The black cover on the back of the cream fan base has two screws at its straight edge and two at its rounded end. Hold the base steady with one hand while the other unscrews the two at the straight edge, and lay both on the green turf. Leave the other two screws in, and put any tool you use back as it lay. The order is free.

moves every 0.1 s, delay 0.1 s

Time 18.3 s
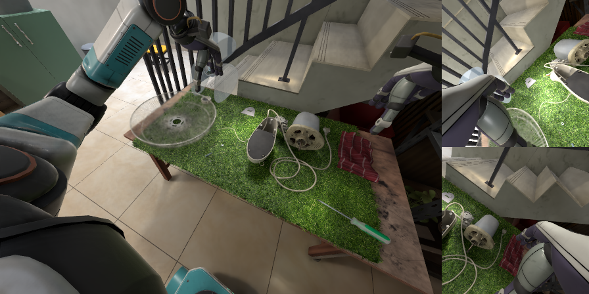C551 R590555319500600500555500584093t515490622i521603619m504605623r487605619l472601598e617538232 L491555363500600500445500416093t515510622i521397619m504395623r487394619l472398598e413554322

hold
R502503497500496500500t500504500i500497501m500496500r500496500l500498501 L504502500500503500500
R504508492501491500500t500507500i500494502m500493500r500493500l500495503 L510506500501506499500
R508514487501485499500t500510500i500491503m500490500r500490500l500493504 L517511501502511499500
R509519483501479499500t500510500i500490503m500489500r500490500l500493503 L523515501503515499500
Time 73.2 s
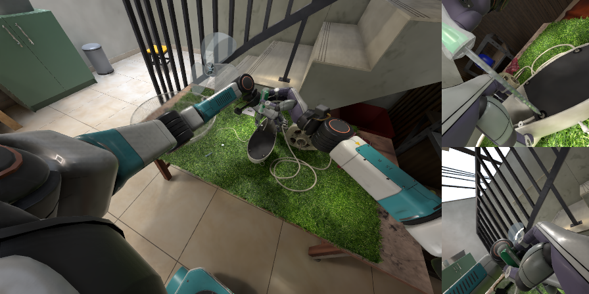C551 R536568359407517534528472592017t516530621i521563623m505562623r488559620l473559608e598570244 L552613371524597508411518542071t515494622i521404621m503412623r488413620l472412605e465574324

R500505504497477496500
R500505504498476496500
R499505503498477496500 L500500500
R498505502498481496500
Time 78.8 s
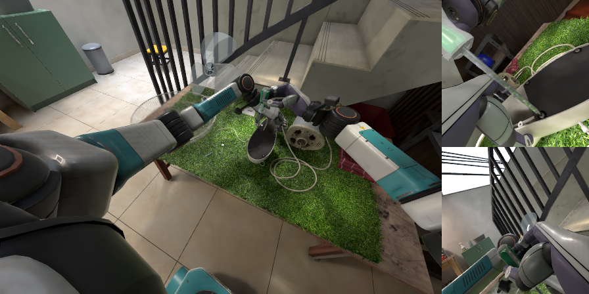C551 R536568360403522505499474597017t516530622i521563623m504561623r488559619l473559608e592562256 L552613371524597508411518542071t515494622i521404621m504411623r488413620l472412605e464574324

R500505501498481497500
R500503499499488497500
R499501498499496498500
R500501497500505500500
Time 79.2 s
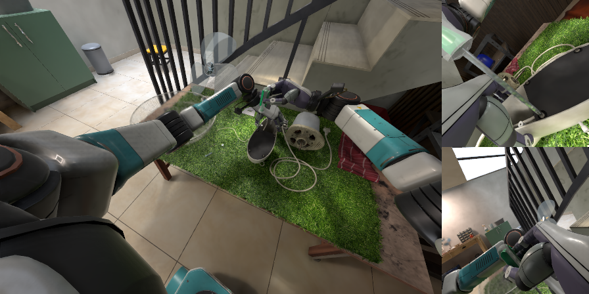C551 R536568360404525484478476595017t516530622i521563623m504561623r488559619l473559608e586556265 L552613371524597508411518542071t515494622i521404621m504411623r488413620l472412605e464574324

R500501495501512502500
R500501495502516503500
R500501496502519503500 L500500499
R500501495501519503500 L500500500
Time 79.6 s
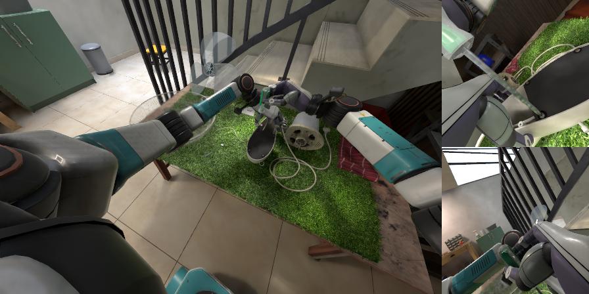C551 R536568359403523499493475597017t515530622i521563623m504562623r488559619l473559608e592561256 L552613371524597508411518542071t515494622i521404621m504411623r488413620l472412605e464574324

R499501495502518503500
R499501496502518503500
R499501496502518503500
R500501495502518503500
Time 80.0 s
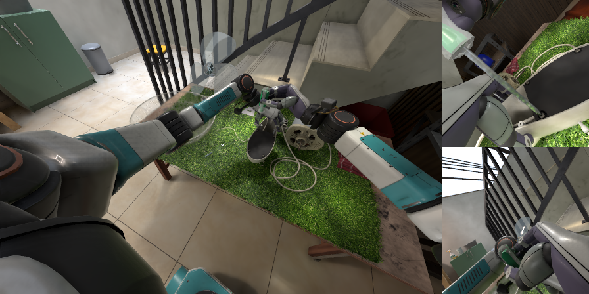C551 R536568359406518530525473593017t515530622i521563623m504562623r488559619l473559608e598568244 L552613371524597508411518542071t515494622i521404621m504411623r488413620l472412605e464574324

R499501495502518503500
R498501496502519503500
R498501496502521503500e493515492
R497501496502522503500
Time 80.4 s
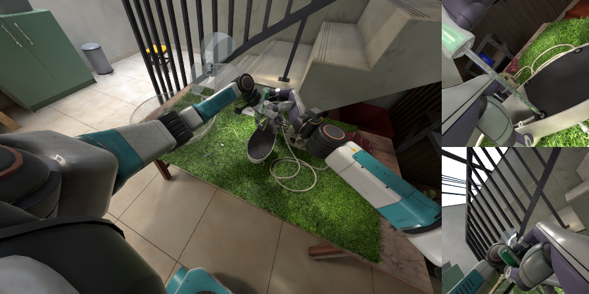C551 R537568359418513556551472581017t515530622i521563623m504562623r488559619l473559608e598574239 L552613371524597508411518542071t515494622i521404621m504411623r488413620l472412605e464574324

R497501496502523504500
R496501496503525504500e473528500
R496501496503527504500e466529504
R496501496503528505500e459529507
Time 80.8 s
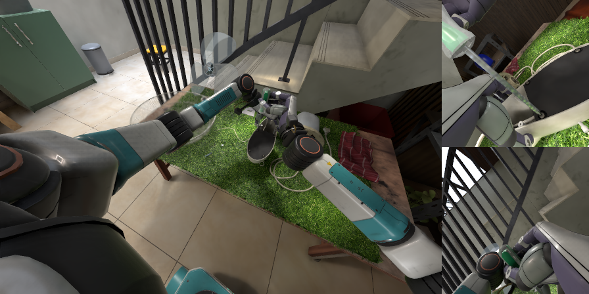C551 R536568358443507582578473557017t515530622i521563623m504562623r488559619l473559608e587584239 L552613371524597508411518542071t515494622i521404621m504411623r488413620l472412605e464575324

R496501497503528505500e453526511 Lt502485499i501505501m499507500
R496501498502528504500e449521514
R495501498502528504500e447516517
R495501499502527504500e453507520
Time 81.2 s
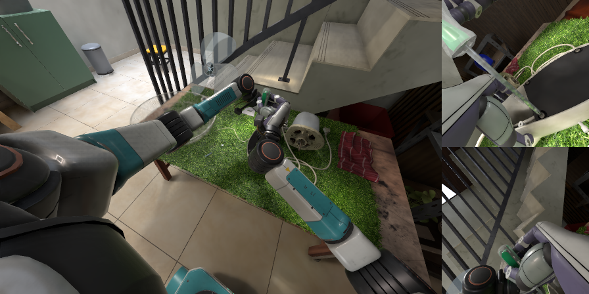C551 R536568358480502598596478520017t515530622i521563623m504562623r488559619l473559608e567593245 L552613371524597508411518542071t515494622i522404621m503411623r488413620l472412605e464575324

R496501499502525504500e464495525
R497501500502520503500e476488524
R497501500502515502500e483488520
R498501500501509501500
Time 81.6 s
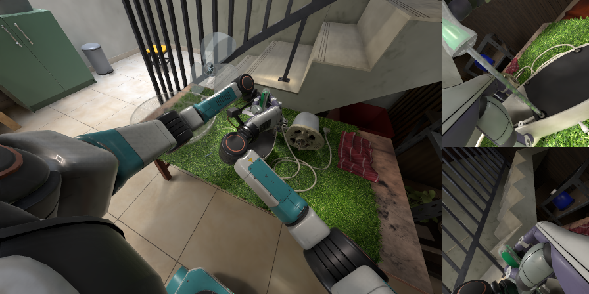C551 R536568357510499599598483490017t515530622i521563623m504562623r488559619l473559608e557591253 L552613371524597508411518542071t515494622i522404621m503411623r488413620l472412605e464575324

hold
hold
L500500500
hold
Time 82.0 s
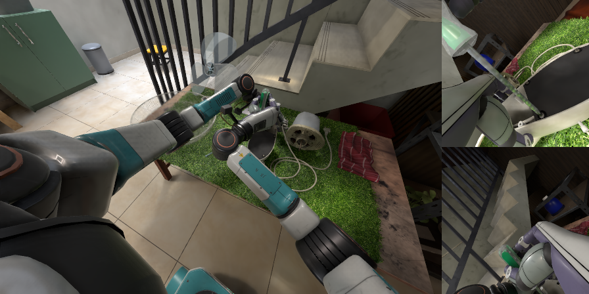C551 R536568357518498598597484482017t515530622i521563623m504562623r488559619l473559608e554590256 L552613371524597508411518542071t515494622i522404621m503411623r488412620l472412605e464574324

hold
R501503501e504498502
R501505501500498500500e509496502
R501505501499492499500e520498496
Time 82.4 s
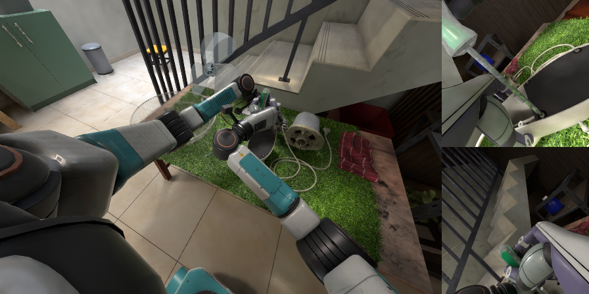C551 R536568358518497598597484482017t515530622i521563623m504562623r488559619l473559608e556588256 L552613371524597508411518542071t515494622i522404621m503411623r488412620l472412605e464574324

R503504501497484497500e531501487 Li499505501r500502500
R505504501497476496500e545499479
R506503502497470495500e555492476
R506504502496467495500e554491472 L501500500
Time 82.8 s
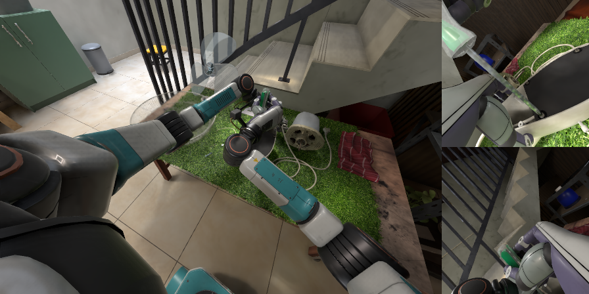C551 R536569358497499600598480503017t516530622i521563623m504561623r488559619l473559608e567588252 L552613371524597508411518542071t515494622i521404621m503411623r488413620l472412605e464575324

R505504502496466495500e544494469
R504504502496465495500e539490472
R504503502497466494500e539479482
R504503502497467495500e535473491
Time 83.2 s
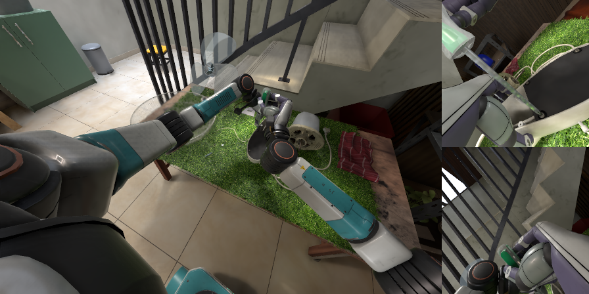C551 R537568359446506584580474554017t516530622i521562623m504561623r488559619l473559608e591581240 L552613371524597508411518542071t515494622i521404621m503411623r488413620l472412605e464575324

R503503503497469495500e525475497
R502503503497471495500
R502504503497473495500 L500500500
R502504502497475496500
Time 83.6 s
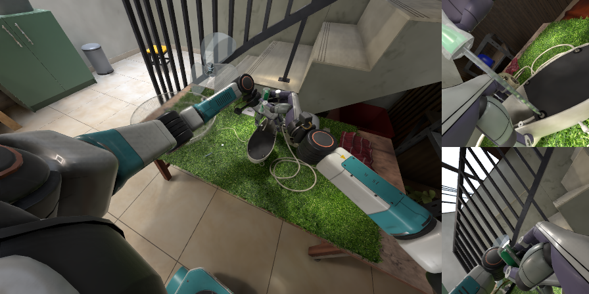C551 R537568359416513553548472583017t516530622i521563623m504561623r488559619l473559608e598573241 L552613371524597508411518542071t515494622i521404621m503411624r488413620l472412605e464575324

R501504502497477496500
R501504502498477496500
R500505502498477496500
R500505503497476496500
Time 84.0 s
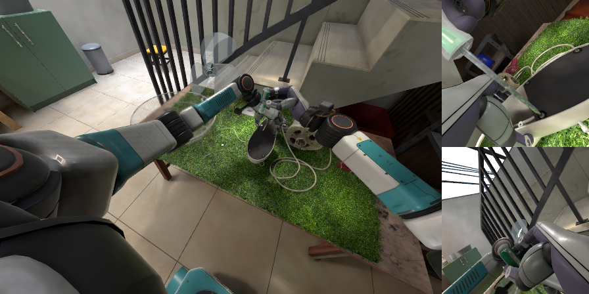C551 R537568360405519526521473594017t516530622i521563623m504561623r488559619l473559608e596569246 L552613371524597508411518542071t515494622i521404621m503411624r488413620l472412605e464575324

R500505503497475495500
R499505502498477496500
R499505501498481497500
R499503499499489498500m500493496r500498499
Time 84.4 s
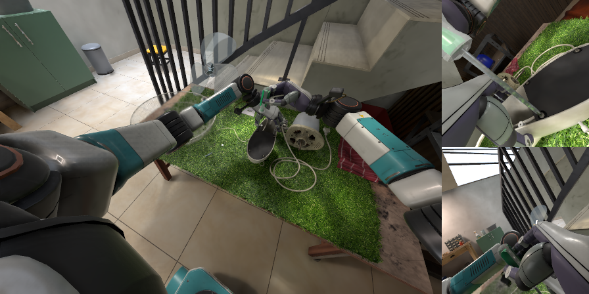C551 R537568360403524493487475596017t516530622i521562623m504561623r488559619l473559608e589561260 L552613371524597508411518542071t515494622i521404621m503411624r488413620l472412605e464575324

R500501498
R501501497500505500500
R500501496501512501500
R501501495502516502500
